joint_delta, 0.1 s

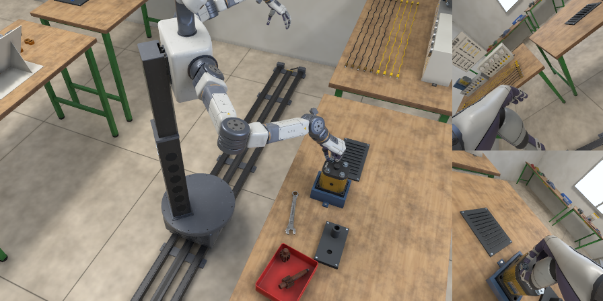R joints 55 96 -68 106 64 -47 45, 472 -553 181, 0 0 -100, 93 -37 0, 4, tips 14 34 124, 15 61 125, 7 44 63, -10 42 57, -22 42 52. L joints 60 54 -41 65 87 -75 -40, 646 424 217, 0 0 -100, -76 65 0, 96, tips 15 10 123, 21 -103 125, 4 -104 126, -13 -104 122, -29 -103 103. Torso joints 815. Base. Camera -216 -1457 1372, 19 66 -73, 95 -30 -3

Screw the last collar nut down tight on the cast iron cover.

R504450520531364302814496t503513496i503485495m500501500r500501499l500500499 L500501500501501500500500t500500500i500500500m500500500r500500500l500500500 B500500500
